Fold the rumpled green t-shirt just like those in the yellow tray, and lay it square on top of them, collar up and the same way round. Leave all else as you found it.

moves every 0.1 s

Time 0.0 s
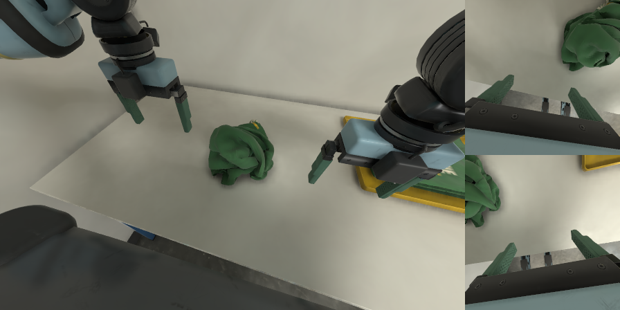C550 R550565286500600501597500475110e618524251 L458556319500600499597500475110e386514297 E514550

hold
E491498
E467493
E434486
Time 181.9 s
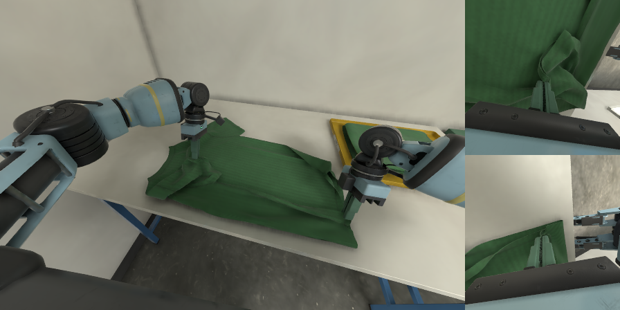C546 R575606295491591459480458411003e624554253 L463604348492593464480463409002e420545308 E509546

R500501501 L501500503501500499500
L502501507
R500502500 L503502510502500500500
R501502500 L504502511503501500500
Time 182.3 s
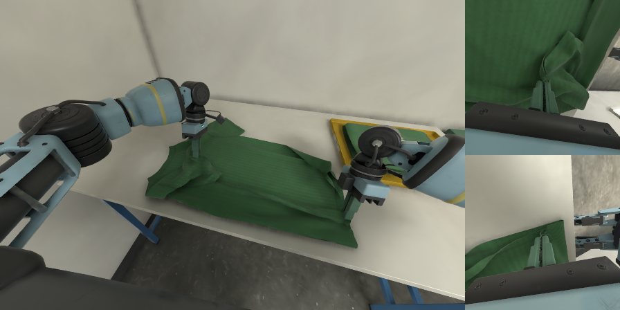C546 R575606295491591459480458411003e624554253 L464605351492593465480464409002e423546308 E509546

R501502501 L503501511503500499500
R500502501 L503502511503500499500
R500503500 L503502510
R500502500 L503501508502500500500
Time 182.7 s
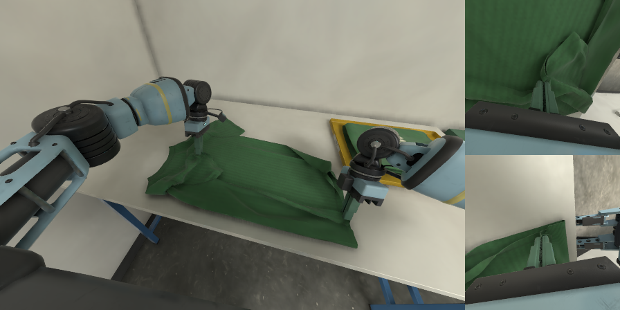C546 R576608295491591459480458411003e624555253 L465606356493595469479468408002e427546309 E509546

hold
L500500501
hold
hold
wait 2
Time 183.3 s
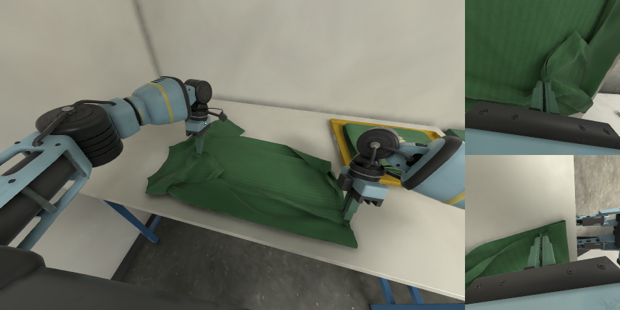C546 R576608295491591459480458411003e624555253 L466606357493595470479469407002e428546309 E509546

R500500500500500500534 L500500500500500500534
hold
hold
hold
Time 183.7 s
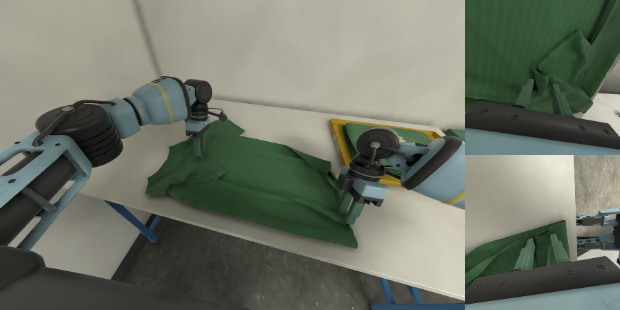C546 R576608295491591459480458411037e624555253 L466606357493595470479469407036e428546309 E509546

hold
hold
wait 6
R501492504501500500500 L500491503501500500500e501492500
R502483508503500499500 L501482505502500499500e501486501
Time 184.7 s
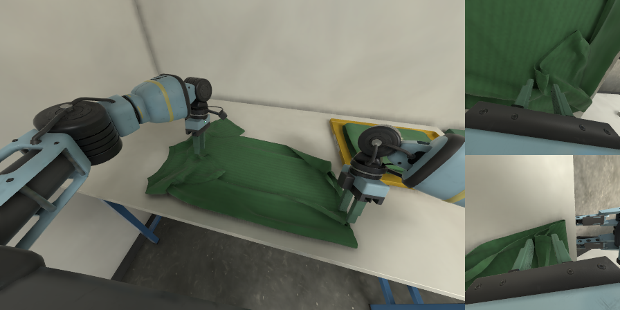C546 R576605296491591460480459411037e624554254 L466603358493596471479470407036e428545309 E509546

R502477509505500499500 L501476506503500499500
R502474510506500499500 L499473506504500499500
R503472511507500498500e501479502 L497471506505499499500
R503471511508499498500e502475500 L494471505507499499500
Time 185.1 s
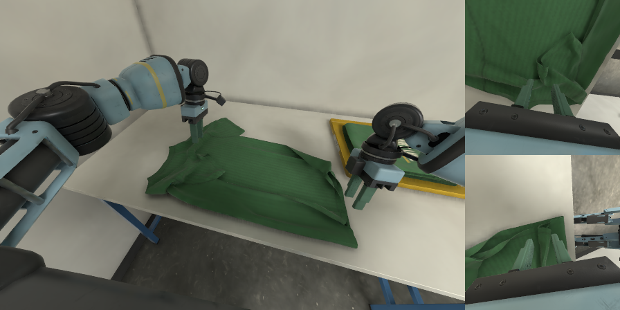C546 R577593301494595470480469407037e625547254 L465591360495597478480477405036e426538309 E509546

R504470511510498498500 L489471505509499498500
R505469511510498498500 L483470505509498498500
R507470510510498498500 L476472506509498498500
R508472509511498498500 L471473508509498498500
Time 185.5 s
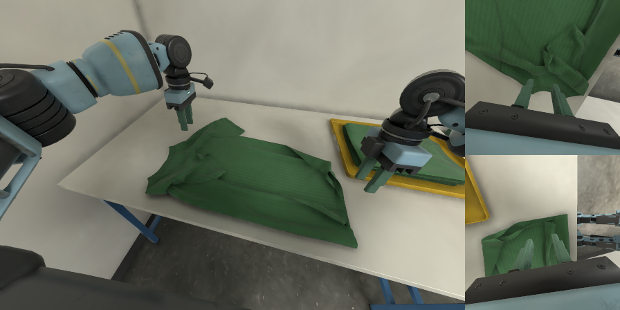C546 R580580305497599485482485403037e626540253 L456578363499600492482492402036e414531306 E509546

R508474508510498498500 L467476509509498498500e470488490
R508476507509499498500 L465478509509499498500e470489488
R508479505509499499500 L464482508508499498500e472490488
R508483503508498499500 L465486507506498499500
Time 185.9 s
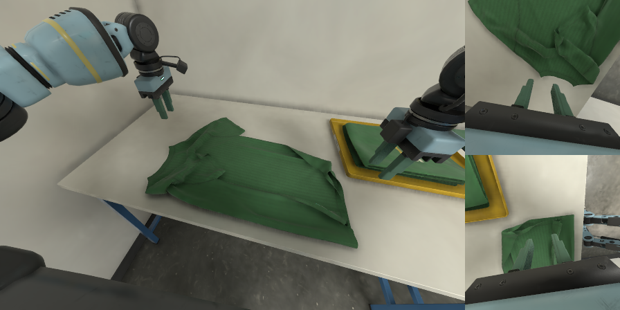C546 R583570308500600499484499401037e628536249 L441569367502600505484505401036e400526301 E509546

R507485503506499498500 L469488506506499499500
R506491502504499499500 L474492505505499499500
R503495501503499500500 L485496503
L496499501
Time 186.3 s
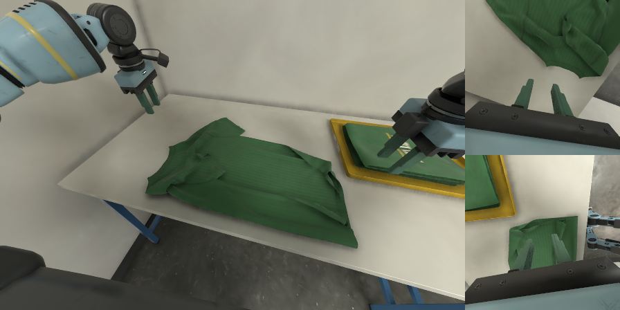C546 R585566309501600505485505401037e629535247 L432566368503599510485511402036e393526297 E509546

hold
hold
B501500500
B508500498
B522500495
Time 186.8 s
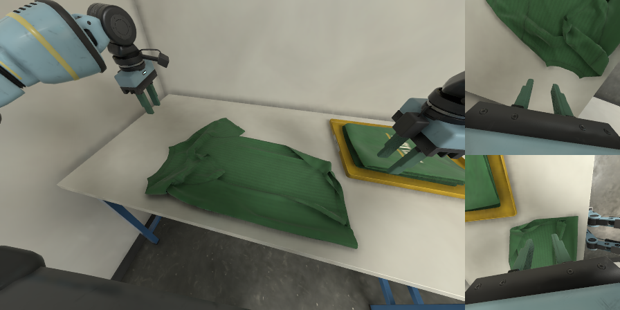C546 R585566309501600506485506401037e629535247 L432566369503599510485511402036e393526298 E509546

B537499492
B548498490
B555498489
B557499488
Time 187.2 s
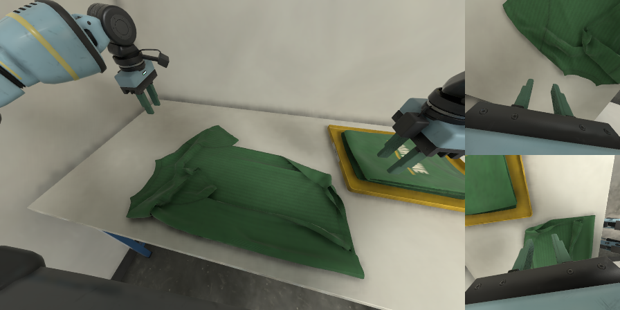C546 R585566309501600505485505401037e629535246 L432566368502599510485510402036e393526297 E509546

B554499489
B546499490
B535499492
B521499495
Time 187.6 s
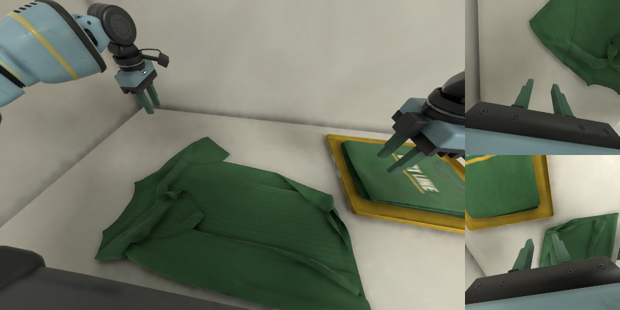C546 R585566308501600505485505401037e629534246 L432567368502599510485510402036e393526296 E509546

hold
hold
hold
hold
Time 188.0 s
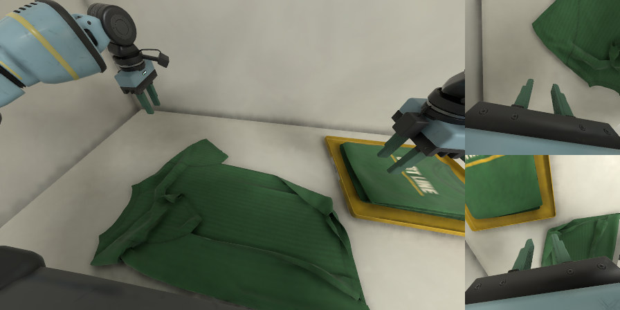C546 R585566309501600505485505401037e629535247 L432566369502599510485511402036e393526298 E509546

hold
hold
hold
R496506498500500500510 L507507502500500500505
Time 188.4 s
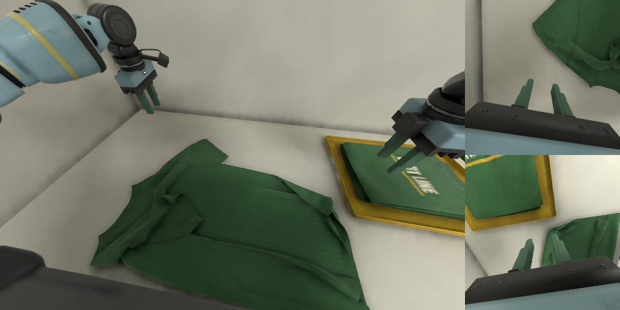C546 R585566309501600505485505401037e629535247 L432566368502599510485510402036e393526297 E509546

R492514497499500500500 L514515505
R489520496 L521522508
R487523494499500500500 L524525509499500500500
R485525493499500500500 L528529509
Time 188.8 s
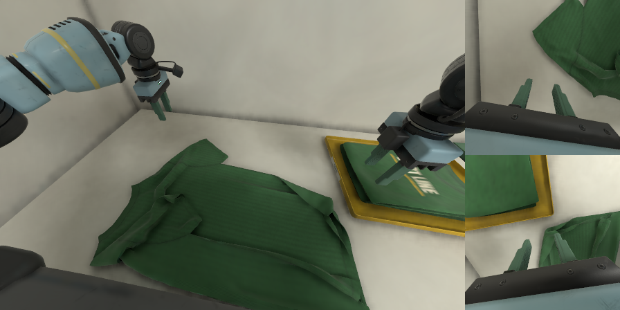C546 R581574307501600504485504401047e629538247 L440575371502600509485509402041e399530301 E509546

R484527493498500501500 L530531510
R483528493 L530532511500500501500
R483528493499500500500 L529531511499501501500e532512511
R484527493499501500500 L528529510e531510508
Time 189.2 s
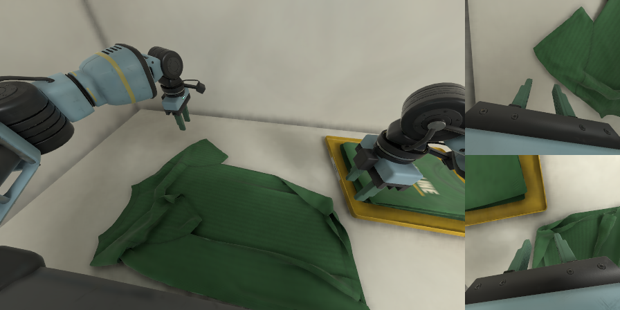C546 R573586304501600502485502401047e628543249 L454589376502600508485508401041e412535306 E509546

R486524494 L525526509
R488519495499500500500 L521522507500500500500
R490516496 L517518505
R495508498 L509509503
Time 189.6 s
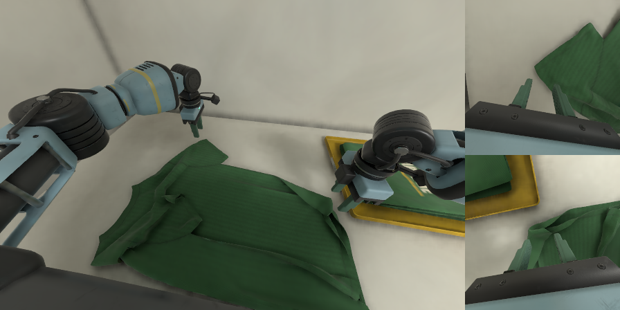C546 R568596302501600500484501401047e627547251 L463600379502600507484507401041e424541309 E509546

L503502501
hold
L500500500
R500500500
hold
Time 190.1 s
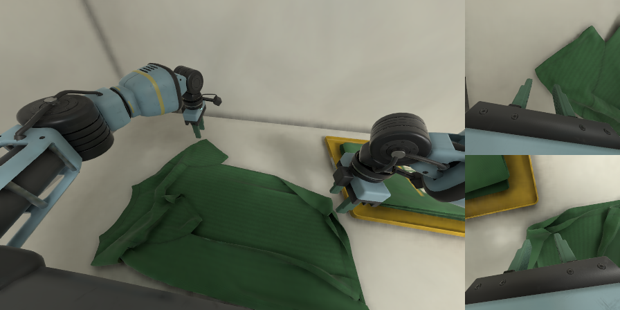C546 R567597301500600500484501401047e627547251 L464600379502600507484507401041e425542309 E509546

hold
R500500499
hold
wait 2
R500506501500500500496 L501505500499500501500
